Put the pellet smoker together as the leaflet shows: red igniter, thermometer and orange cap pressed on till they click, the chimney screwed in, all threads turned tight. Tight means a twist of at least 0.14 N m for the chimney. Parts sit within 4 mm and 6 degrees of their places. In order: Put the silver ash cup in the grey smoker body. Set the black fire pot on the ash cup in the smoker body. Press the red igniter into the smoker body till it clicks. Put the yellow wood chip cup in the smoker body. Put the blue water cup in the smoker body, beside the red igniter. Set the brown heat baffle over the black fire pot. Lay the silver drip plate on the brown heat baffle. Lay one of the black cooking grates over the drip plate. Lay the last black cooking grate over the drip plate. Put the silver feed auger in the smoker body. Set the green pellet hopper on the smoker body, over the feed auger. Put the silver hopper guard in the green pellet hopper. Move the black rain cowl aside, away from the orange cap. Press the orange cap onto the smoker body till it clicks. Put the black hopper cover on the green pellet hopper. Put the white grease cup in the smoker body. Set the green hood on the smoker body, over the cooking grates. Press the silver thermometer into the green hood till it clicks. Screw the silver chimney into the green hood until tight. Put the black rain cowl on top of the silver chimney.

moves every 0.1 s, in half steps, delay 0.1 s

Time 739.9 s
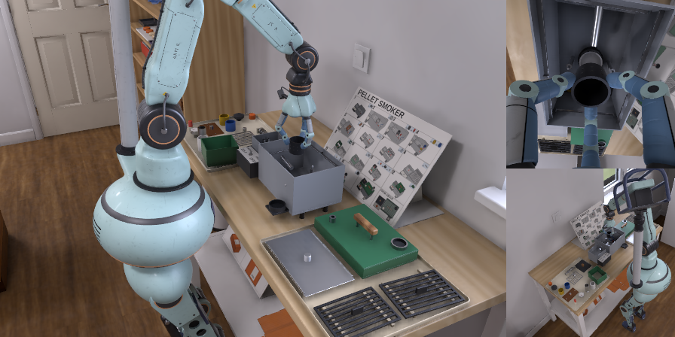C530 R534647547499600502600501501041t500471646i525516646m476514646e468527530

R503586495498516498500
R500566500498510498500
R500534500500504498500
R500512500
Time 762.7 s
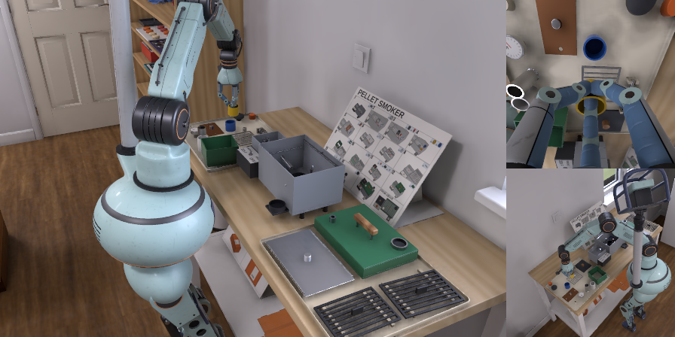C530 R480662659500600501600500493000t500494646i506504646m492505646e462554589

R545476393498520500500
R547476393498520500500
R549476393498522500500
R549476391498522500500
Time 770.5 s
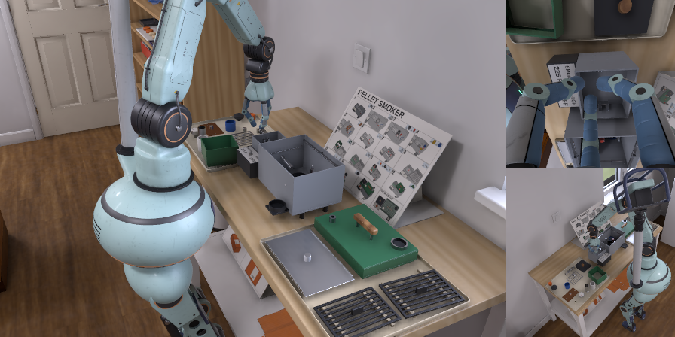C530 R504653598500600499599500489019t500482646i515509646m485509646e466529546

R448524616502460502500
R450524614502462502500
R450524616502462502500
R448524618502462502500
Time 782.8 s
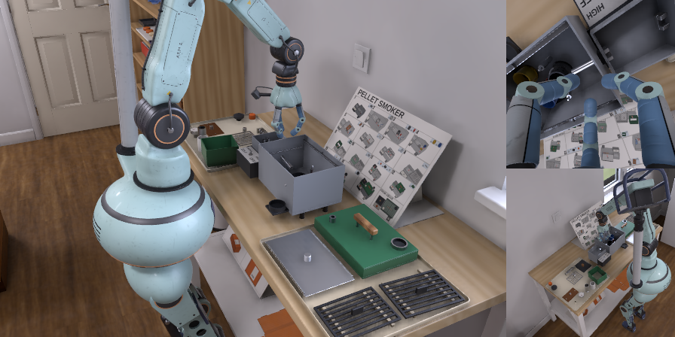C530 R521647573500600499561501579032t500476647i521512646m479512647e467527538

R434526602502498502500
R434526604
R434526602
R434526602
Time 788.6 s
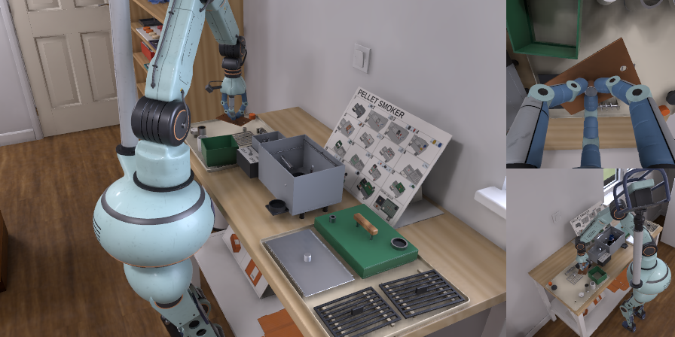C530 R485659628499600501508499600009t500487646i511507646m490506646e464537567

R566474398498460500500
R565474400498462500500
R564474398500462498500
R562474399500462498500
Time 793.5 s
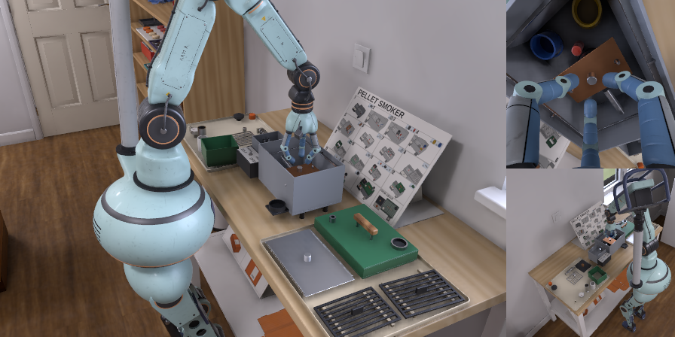C530 R535655543501600499425501567034t500475646i522512647m478513647e475529530

R499470395500538500500t500503499i496498498m505497498
R500488389500540502500t500499501i502501501m499501501
R499500385500542502500m499501501
R499504383498544500500
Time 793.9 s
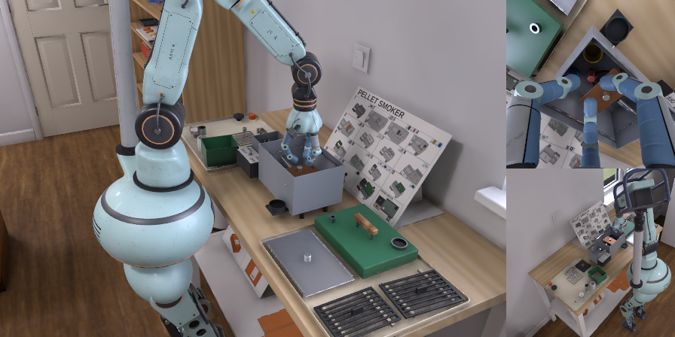C530 R535647522501600500446500584027t500477646i518511645m481510645e469527524

R497506385498544500500
R497506385498544500500
R499508385498542500500
R500512387498540500500
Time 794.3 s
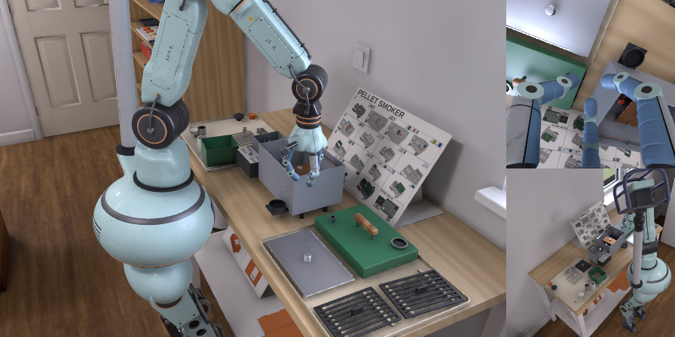C530 R534648494501600501480499598031t500476647i520512647m480512647e473528515

R501524392498536500500
R500536403498530500500
R499548431498524500500
R500550462498516500500
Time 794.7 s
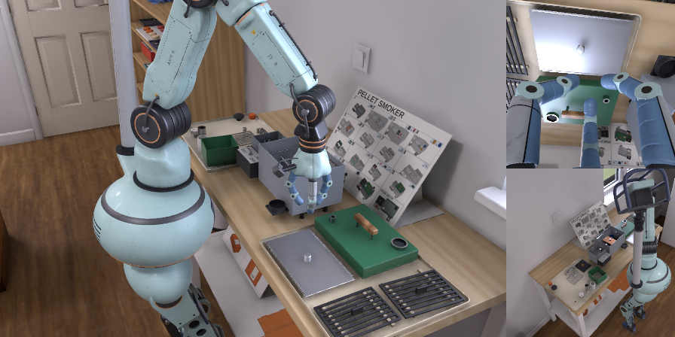C530 R534652474500600501502499600031t500476647i520512647m480512647e478531507

R501534484498508500500
hold
hold
hold
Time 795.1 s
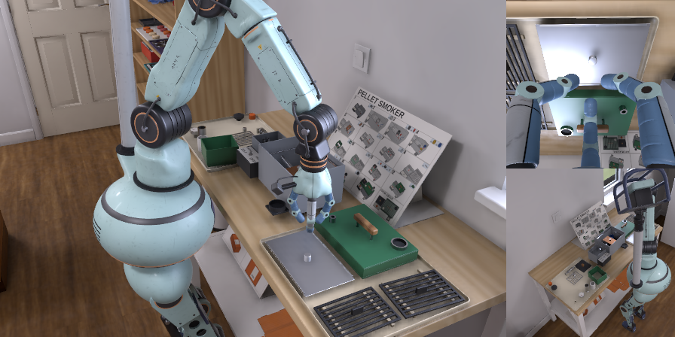C530 R534659469500600500510499599031t500476647i520512647m480512647e483534502

R500536502
R501574506
R501602506
R501608506
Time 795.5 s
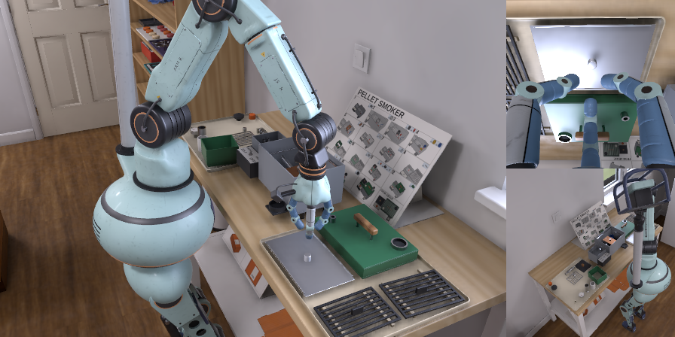C530 R534667470500600500510500599031t500476647i520512647m480512647e487537500

R501590504500500500500
R500560500
R500528500
R500508500
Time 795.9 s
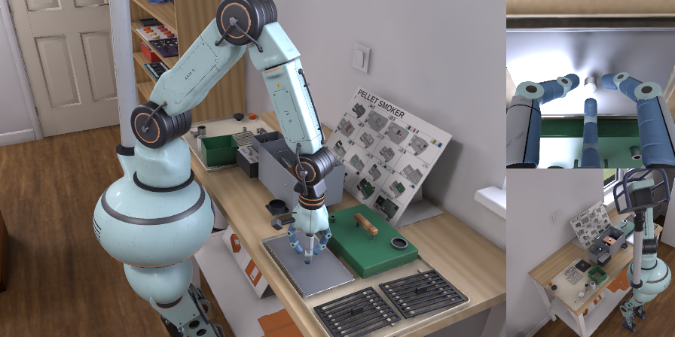C530 R534687470499600501510499600031t500476647i520512647m480512647e500548494

hold
hold
Rt500506500i496497500m504497500
hold
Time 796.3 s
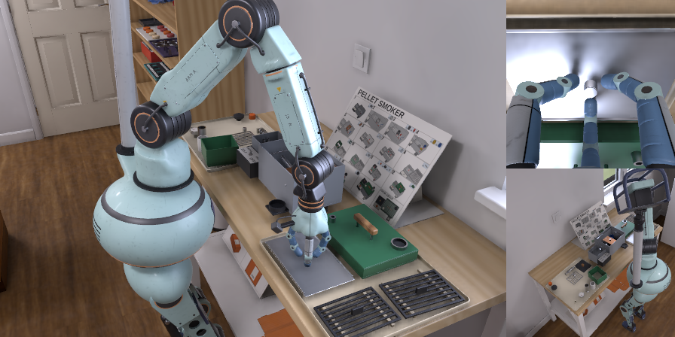C530 R534687470500600500510500600031t500476647i520512647m480512647e499548494

Rt500506500i495497500m505497500
Rt500506500i495498500m505498500
Rt500506500i495498500m505498500
Rt500506500i495497500m505497500
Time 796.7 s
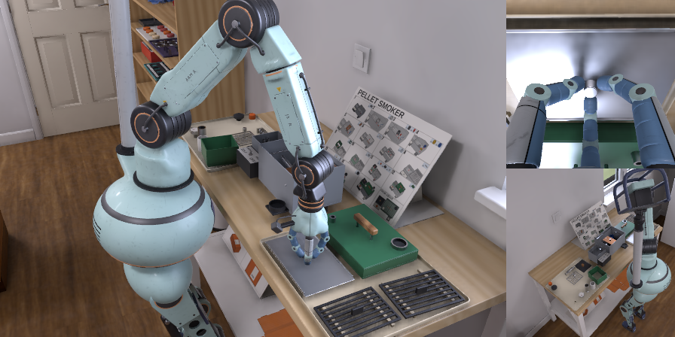C530 R534687470500600500510500600017t500484647i515509647m485509647e499548494

Rt500501500i495497500m505497500
Rt500506497i493495496m507496496
Rt500516491i481489487m519489487
Rt500526484i471483476m529483476
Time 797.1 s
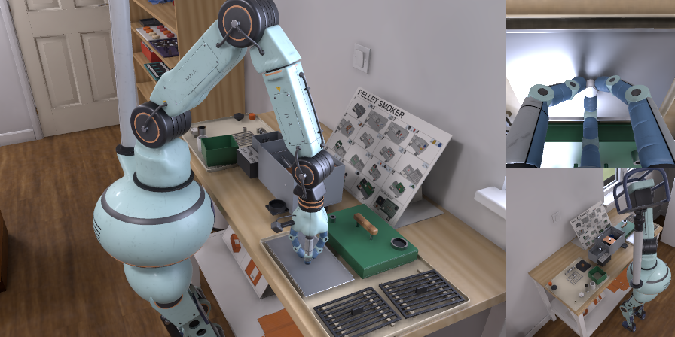C530 R534687470500600500510500600013t500485647i513507647m487507647e499548494

R500496500t500527482i469482474m531482474
R500486500t500526483m530483475
R500466500i470482475
R498440500t500525484
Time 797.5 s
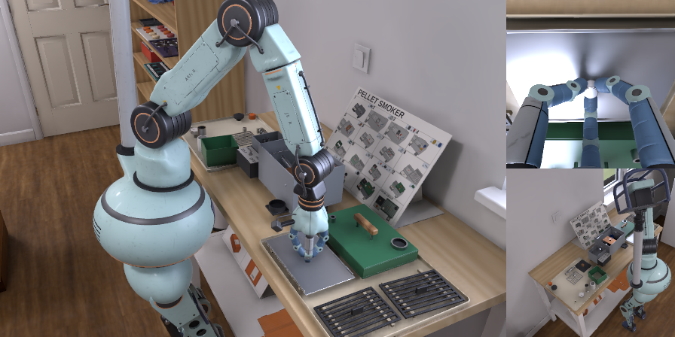C530 R534685470500600500510500600011t500487646i512507646m488507646e499547494

R498416500
R498400500
R499388504
R498386512
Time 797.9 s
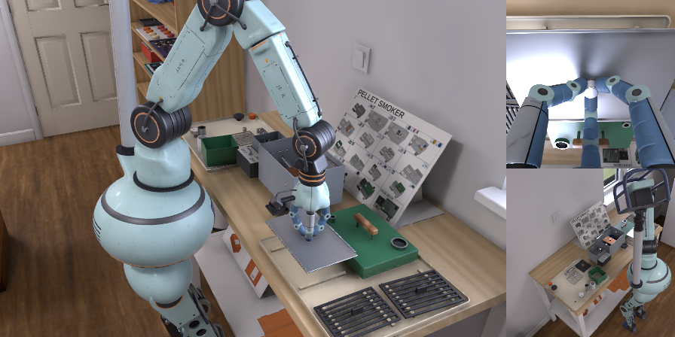C530 R534666470500600500510500599011t500487646i512507646m488507646e489538500

R491398534
R483420568
R475446595
R471470610
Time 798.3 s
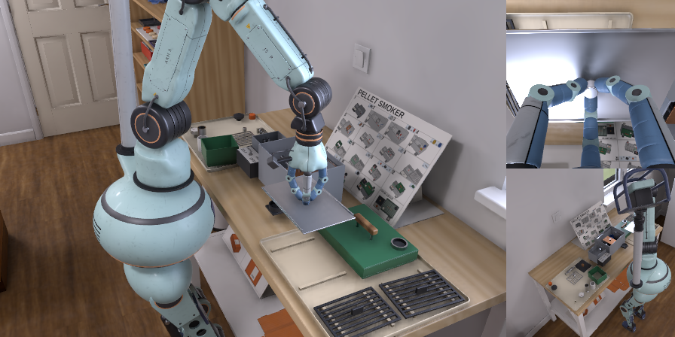C530 R531646484500600500510500599011t500487646i512507646m488507646e470527514

R470488612500500502500
R470498612
R470500616
R470500614
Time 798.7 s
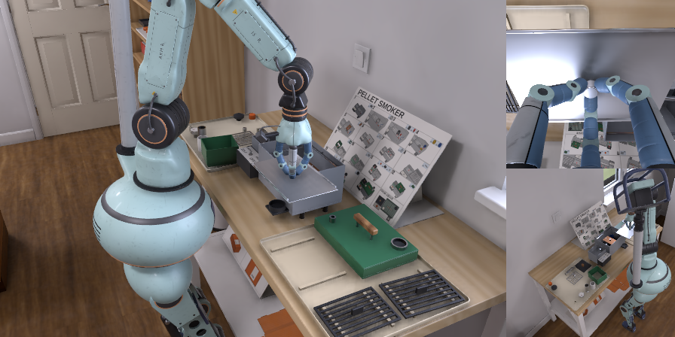C530 R525644505500600499510501599011t500487646i512507646m488507646e462525520

R468502617
R470502614
R472500612
R472500604
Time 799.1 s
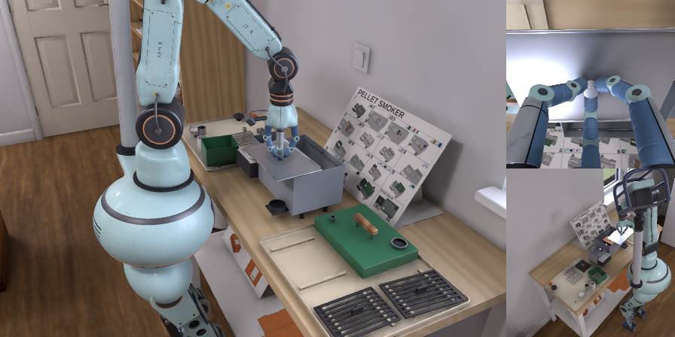C530 R518644529500600498510502599011t500487646i512507646m488507646e454523524

R476500589
R481500570
R489500544
R495500519
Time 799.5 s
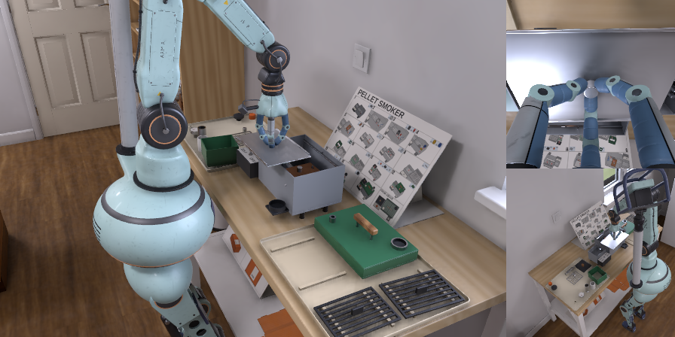C530 R514644547500600498510502599011t500487646i512507646m488507646e453523526

hold
hold
R520500499
R544504497
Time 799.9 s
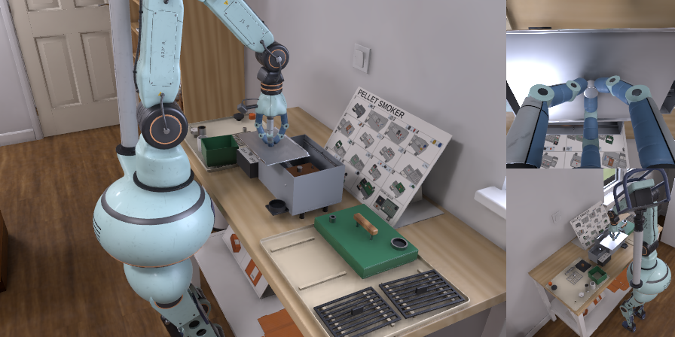C530 R515645547500600499510501599011t500487646i512507646m488507646e454523526

R566506493
R578508491498500500500
R576510492
R564512494
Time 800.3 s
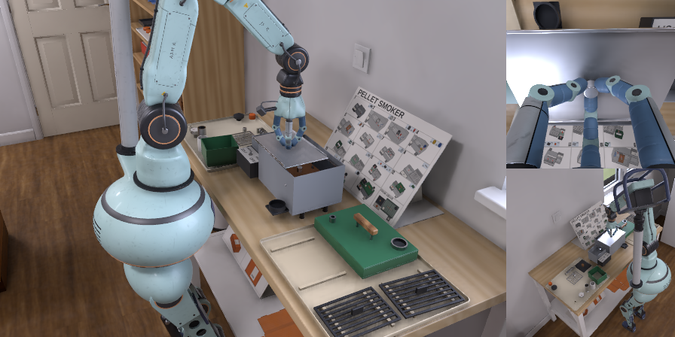C530 R530647546499600499510502599011t500487646i512507646m488507646e468527530

R536516496
R512518498
R500514500
R498508502
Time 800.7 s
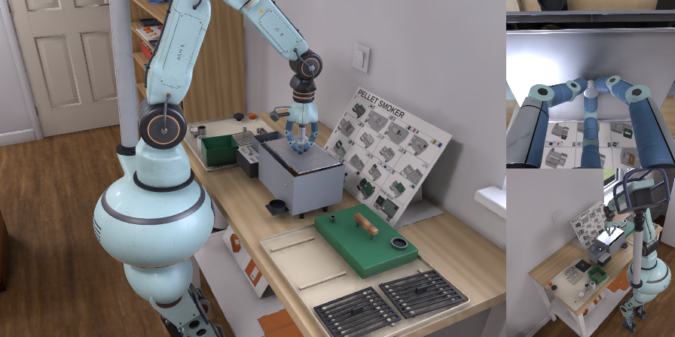C530 R535651545499600498510502599011t500487646i512507646m488507646e473529531

R499504504
R497502507
R497502505
R498504500502500502500
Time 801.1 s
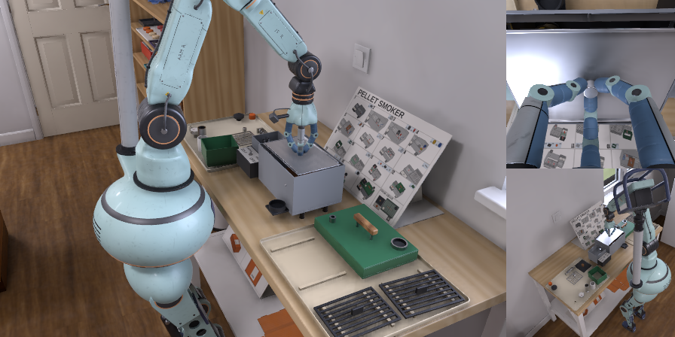C530 R535651546499600498510502599011t500487646i512507646m488507646e474529531

R500506498
R500506498502500502500
R500504498
R500500498502500500500
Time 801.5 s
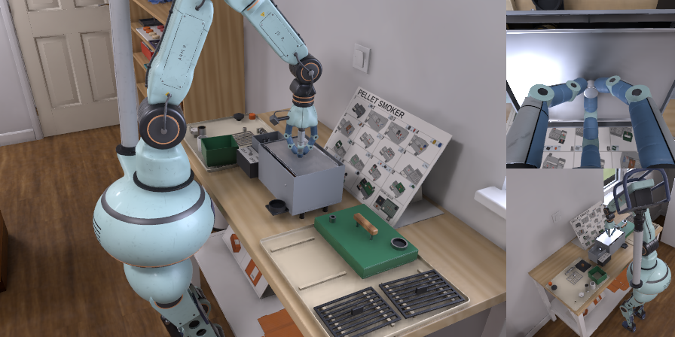C530 R535653546498600500510500600011t500487646i512507646m488507646e475529531

R500498500
hold
R500500500
R500514498501500496500t500525485i470481474m529482476
R500526498503500493500
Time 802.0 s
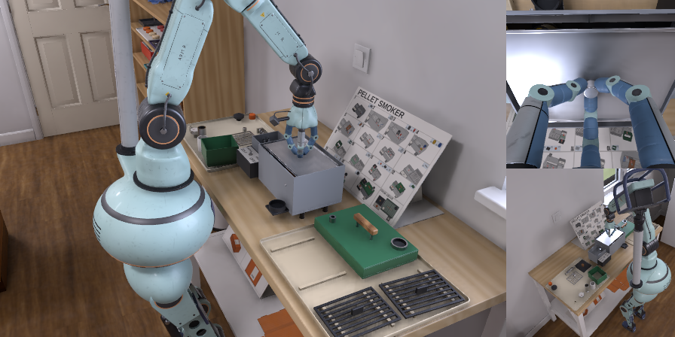C530 R535653546498600501510500599011t500487646i512507646m488507646e475529531

R500522500503500493500
R502512502501500494500
R500510502
R498510500
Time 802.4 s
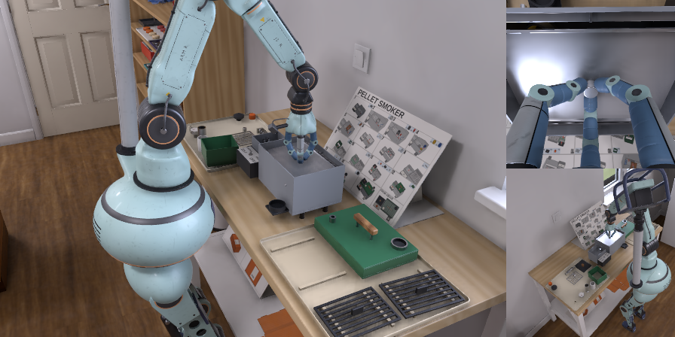C530 R535658546503600502510497599011t500487646i512507646m488507646e477530531

R495506497
R493502495
R495502497501500504500
R500506500499500506500
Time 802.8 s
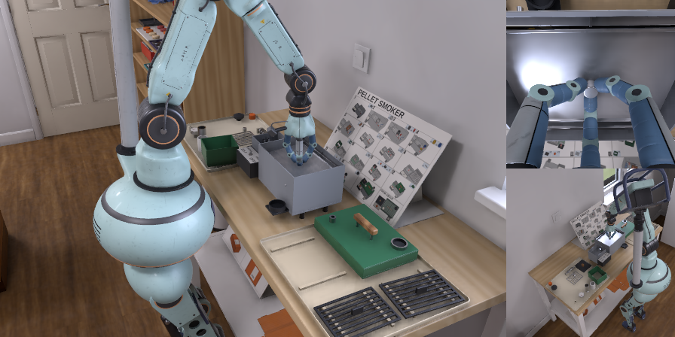C530 R534659545503600502510497599011t500487646i512507646m488507646e478530531

R502508502497500507500
R502506502497500507500
hold
hold
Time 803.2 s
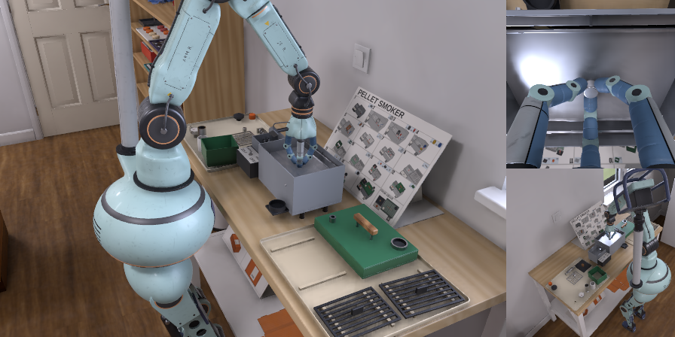C530 R535661545499600501510499599011t500487646i512507646m488507646e480532532

R500500502
Rt500519489i476485482m523487483
Rt500507497i491494495m509495495
R500500500t500499500i501501500m499500500
Rt500497500i503502500m497501500
Rt500495500i504502500m496502500
Rt500490500i508505500m491505500
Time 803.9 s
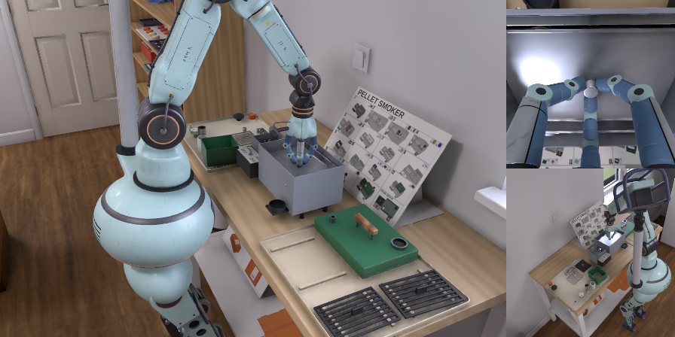C530 R535661546498600501510500599016t500484647i514508647m486508646e480532532

Rt500489500i507504500m493505500
Rt500489500m495503500
Ri502501500
hold
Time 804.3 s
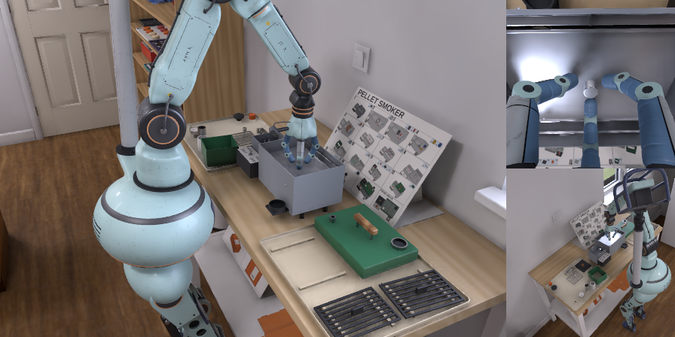C530 R535661546498600501510500599034t500473646i521512647m479512646e481532532

Rt500503499i496497498m504498499
Rt500511497i488493495m511494495
Rt500518494i480488490m519489490
Rt500518493i480488488m520488488
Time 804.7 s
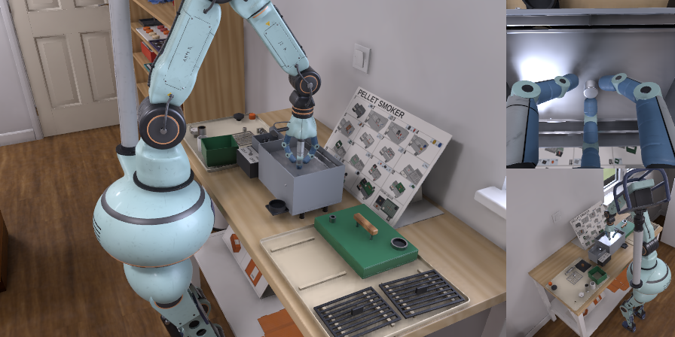C530 R535661546498600501510500599022t500478645i515508644m485509644e481532532

Rt500495503i509506504m491505504
Rt500490505i512508505m488507506
Rt500489505i514509505m486508506
Rt500495502i507504502m493504502
